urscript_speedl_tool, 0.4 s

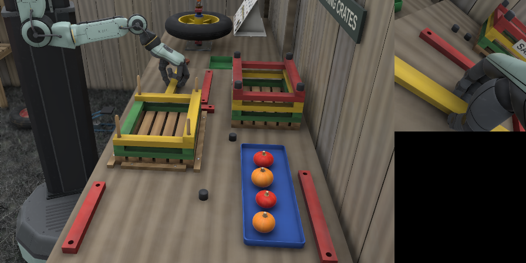R -91 609 1387, 0 100 0, 99 0 -12, 24, tips 19 34 148, 30 77 150, 8 77 149, -14 49 77. Base. Camera 1483, 0 52 86, 100 0 0

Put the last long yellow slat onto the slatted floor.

speedl(in_tool([-0.100, -0.010, -0.117, 0.00, 0.00, 0.00]), a=5)
rq_move(236)
set_thumb([-0.002, 0.007, -0.005])
set_index([-0.001, -0.005, -0.003])
set_middle([0.000, -0.006, -0.002])
set_ring([0.000, 0.001, -0.006])
set_base([0.000, 0.000, 0.000])
